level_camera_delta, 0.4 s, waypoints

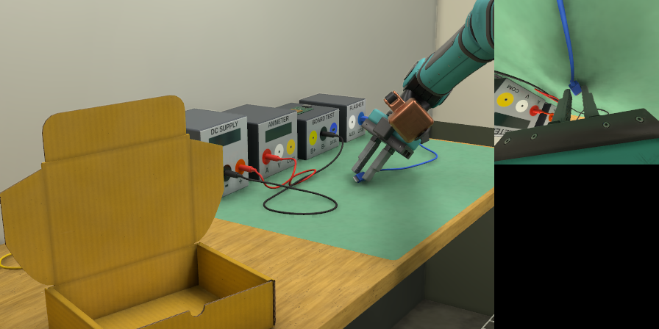R 228 466 1521, -60 78 -15, 63 35 -70, 20. Base. Camera 1340, -1 28 96, 100 2 0

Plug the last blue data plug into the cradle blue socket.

R500504500499500499499 B500500500
